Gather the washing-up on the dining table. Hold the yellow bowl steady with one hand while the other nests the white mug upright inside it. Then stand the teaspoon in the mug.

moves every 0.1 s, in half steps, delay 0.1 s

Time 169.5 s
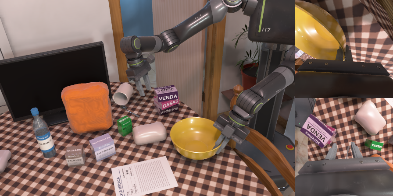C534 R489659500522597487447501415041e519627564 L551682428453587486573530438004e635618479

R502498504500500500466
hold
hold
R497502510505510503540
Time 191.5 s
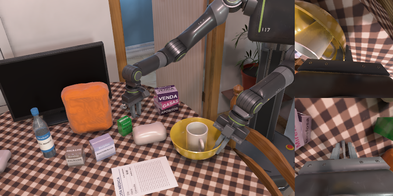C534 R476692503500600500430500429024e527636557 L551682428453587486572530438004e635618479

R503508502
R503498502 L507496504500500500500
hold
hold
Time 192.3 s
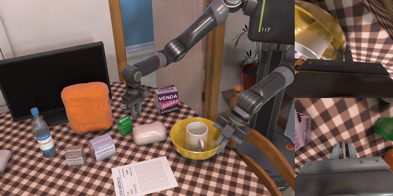C534 R476693503500600500430500429024e527636556 L551682428452587486572530438004e635618478

hold
hold
hold
hold
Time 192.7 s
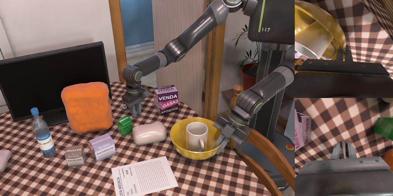C534 R476692503499600500430499429014e527637557 L551682428453587486572530438004e635618479

hold
R500498500
hold
hold
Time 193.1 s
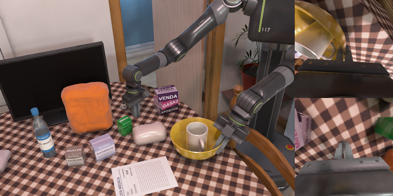C534 R476692503500600500430499429009e527637557 L551682428453587486573530438004e635618479

R503480502
R505458499
R511434493
R518420485499500497500
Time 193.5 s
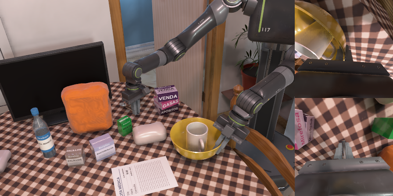C534 R476687502499600499430499429009e526636558 L551682428453587486572530438004e635618479

R528426477492500490500
R537438469484498481500
R544444461479498476500
R550444456476498474500
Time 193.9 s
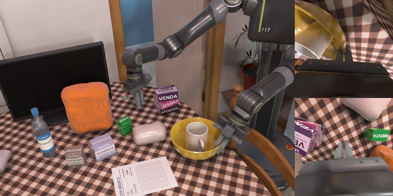C534 R482672497509599491430500428009e523632558 L551682428453587486572530438004e635618478

R555446451474498473500
R557446448474498473500
R558448446476498474500
R560448447477498472500
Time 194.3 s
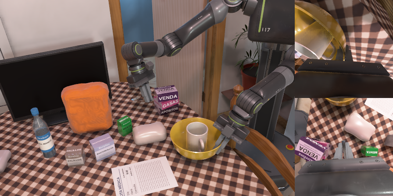C534 R494661485528592474431500427009e522629557 L551682428453587486572530438004e635618479

R562450444475498471500
R563452442474498473500
R565454443476498474500
R565454443476498474500
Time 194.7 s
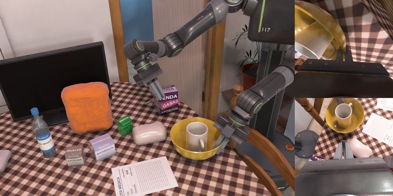C534 R507650473547578459433501426009e522628553 L551682428453587486572530438004e635618479

R563458442474498473500
R563462442474498473500
R565464443476500474500
R566466442476500474500
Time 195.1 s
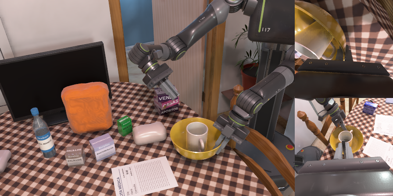C534 R520642460561558447434501425009e525630548 L551682428453587486572530438004e635618479

R565470443474498473500
R560474447476498474500
R550480456477500477500
R540488465479500480500
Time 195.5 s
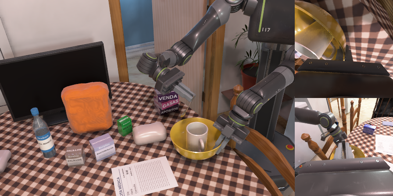C534 R534636447572535439435501424009e531634542 L551682428453587486572530438004e635618479

R532502475488500488500
R526512481
R515510490
R507502497500500500500
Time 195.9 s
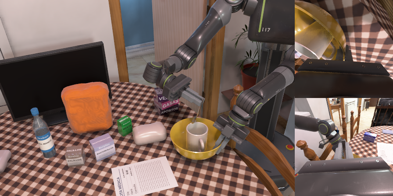C534 R540637442574525437435500424009e536637539 L551682428453587486572530438004e635618479

hold
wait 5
R502500501
hold
R503498502
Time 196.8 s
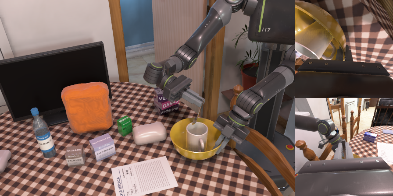C534 R539637441574524437435500424009e536638538 L551682428453587486572530438004e635618479

hold
R502508504
R502526504
R502550504500498500500
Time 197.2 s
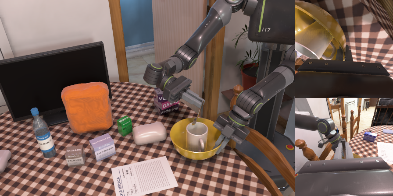C534 R539639442574525437435500424009e537638538 L551682428453587486572530438004e635618479

R502572504
R502576504500500500500
R502566504
R503552502
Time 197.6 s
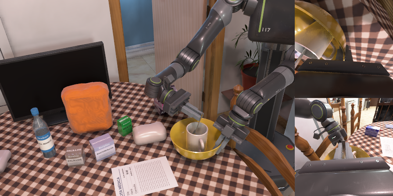C534 R539654442574524438436500423009e539640538 L551682428453587486572530438004e635618479

R504540500
R503524502500500500516
hold
hold
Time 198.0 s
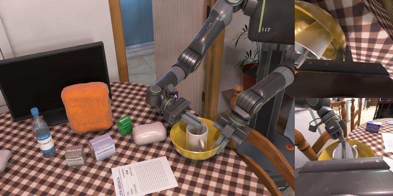C534 R539662442575524438436500423009e541641536 L551682428453587486572530438004e635618479

hold
hold
hold
hold
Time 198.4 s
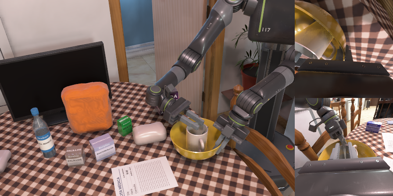C534 R539662442574524438436500423025e541641536 L551682428453587486572530438004e635618479

hold
R491486511 L505498503500500500528
R477472523 L506498501e486446489
R459458536 L509498501497500501500e490468494
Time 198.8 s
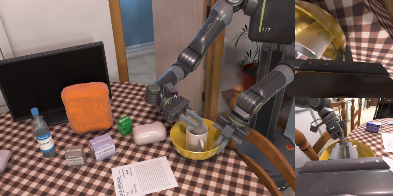C534 R538660444574524438436500423025e540641537 L550682428452587486572530437004e634614478

R450446544 L509498501
R447438550
R451442550 Le503516499
R464456537 L509484508e516556508
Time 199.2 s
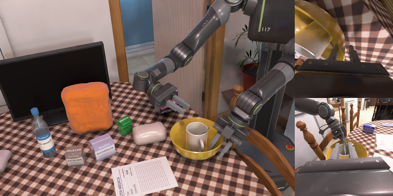C534 R526649453574524438436500423025e533637544 L550683427452587486572529437032e633610477

R479472523 L517476510
R488478516 L523474509
R493484512 L530458509
L538440511
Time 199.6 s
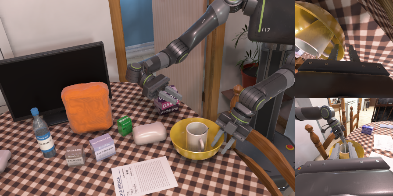C534 R520643458574524438436500423025e528634548 L553678428452587485572529437032e638625480

L548432506
L554430495
R504498500 L554440488
L544454489
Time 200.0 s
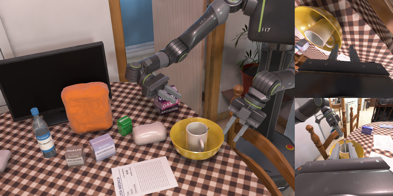C534 R520643458574524438436500423025e528633548 L563663428452586485572529437032e643634484

L527472493
L511486497
hold
L503498502
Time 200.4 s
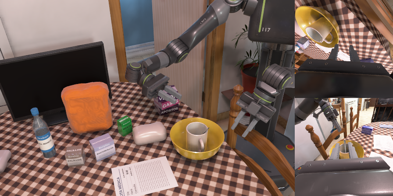C534 R520643458574524438436500423025e528633548 L568659427452587485572529437032e645636482

hold
hold
hold
hold
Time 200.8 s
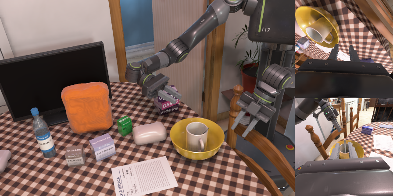C534 R520643458574524438436500423025e528633548 L568659427452587485572529437032e645636482

hold
hold
hold
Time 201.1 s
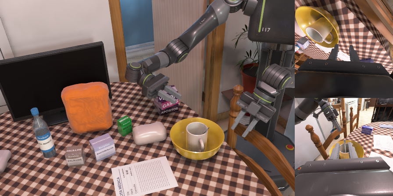C534 R520643458574524438436500423025e528633548 L568659427452587485572529437032e645636482

hold
hold
hold
hold
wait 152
done
